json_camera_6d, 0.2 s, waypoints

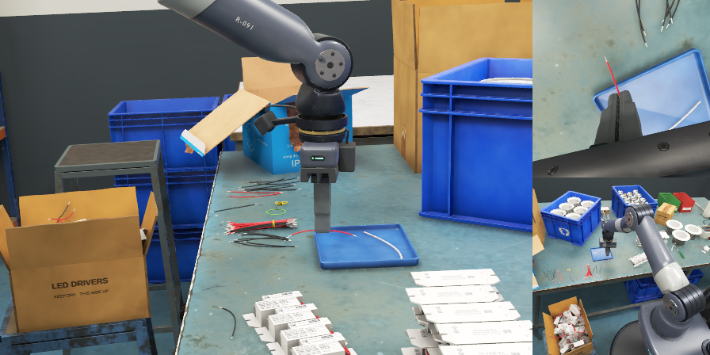R 78 63 1089, 3 96 26, 16 -27 95, 1. Camera 403, -4 -96 -26
{"arm": {"position": [0.078, 0.063, 1.089], "rotation": [-0.987, -0.016, 0.162, 0.161, -0.265, 0.951], "gripper": 0.001}}

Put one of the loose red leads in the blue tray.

{"arm": {"position": [0.115, 0.071, 1.087], "rotation": [-0.978, -0.021, 0.205, 0.203, -0.268, 0.942], "gripper": 0.004}}
